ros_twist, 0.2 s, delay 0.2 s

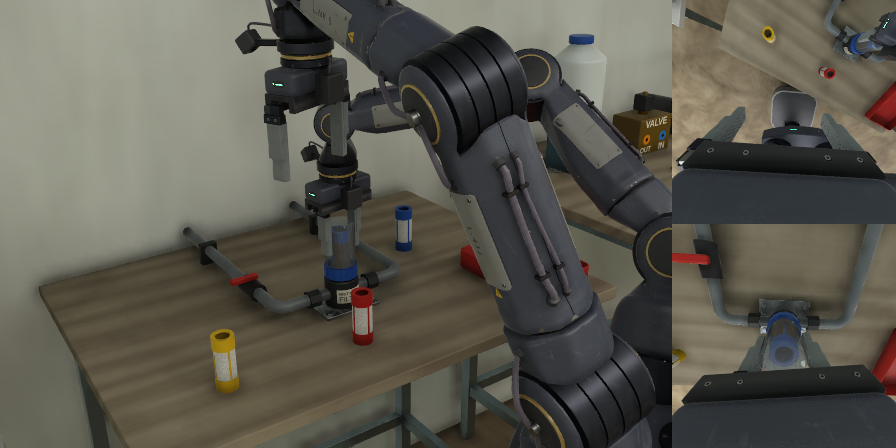R 590 -104 122, 0 0 -100, -25 -97 0, 51. L 451 138 367, 0 0 -100, 0 -100 0, 110. Base. Camera -128 861 663, 55 -74 -39, -81 -59 -4

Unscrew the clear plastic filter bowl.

right_twist: {linear: {x: 0.000, y: -0.002, z: 0.001}, angular: {x: 0.00, y: 0.00, z: 0.67}}
right_gripper: {position: 0.041}
left_twist: {linear: {x: -0.001, y: -0.002, z: 0.000}, angular: {x: 0.00, y: 0.00, z: 0.00}}
left_gripper: {position: 0.110}
cmd_vel: {linear: {x: 0.000, y: 0.000}, angular: {z: 0.00}}
